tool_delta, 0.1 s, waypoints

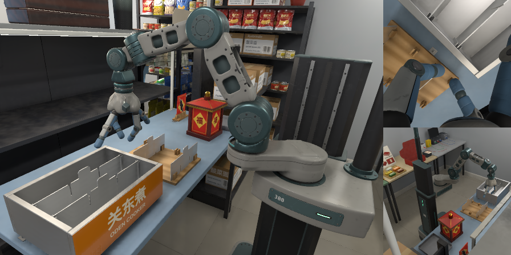R -215 346 758, -1 100 1, -89 -1 45, 18, tips 0 -19 157, 123 0 139, 0 19 158, -124 0 138. Base. Camera 521, 2 37 93, 100 -5 0

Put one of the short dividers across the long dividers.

R402505510498499500501t500500500i500500500m500501499r500500501 B500500500
